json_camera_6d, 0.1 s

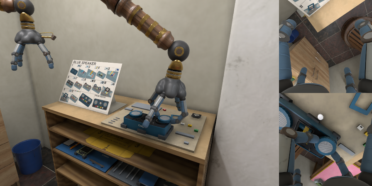R 109 110 685, -14 95 27, 77 28 -58, 55, tips 0 -37 168, 144 0 160, 0 37 169, -142 0 160. L -568 -154 867, -1 96 29, 95 10 -29, 195, tips 0 110 179, 110 0 179, 0 -110 179, -110 0 179. Camera 373, 1 -96 -29
{"right": {"position": [0.109, 0.110, 0.685], "rotation": [0.628, -0.122, 0.769, 0.765, 0.277, -0.581], "gripper": 0.055, "thumb": [0.000, -0.037, 0.168], "index": [0.144, 0.000, 0.160], "middle": [0.000, 0.037, 0.169], "ring": [-0.142, 0.000, 0.160]}, "left": {"position": [-0.568, -0.154, 0.867], "rotation": [0.302, -0.275, 0.913, 0.953, 0.096, -0.287], "gripper": 0.195, "thumb": [0.000, 0.110, 0.179], "index": [0.110, 0.000, 0.179], "middle": [0.000, -0.110, 0.179], "ring": [-0.110, 0.000, 0.179]}}

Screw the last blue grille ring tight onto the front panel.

{"right": {"position": [0.109, 0.110, 0.685], "rotation": [0.628, -0.122, 0.769, 0.765, 0.277, -0.581], "gripper": 0.037, "thumb": [0.000, -0.028, 0.164], "index": [0.135, 0.000, 0.166], "middle": [0.000, 0.023, 0.162], "ring": [-0.134, 0.000, 0.166]}, "left": {"position": [-0.568, -0.154, 0.867], "rotation": [0.302, -0.274, 0.913, 0.953, 0.096, -0.286], "gripper": 0.195, "thumb": [0.000, 0.110, 0.179], "index": [0.110, 0.000, 0.179], "middle": [0.000, -0.110, 0.179], "ring": [-0.110, 0.000, 0.179]}}
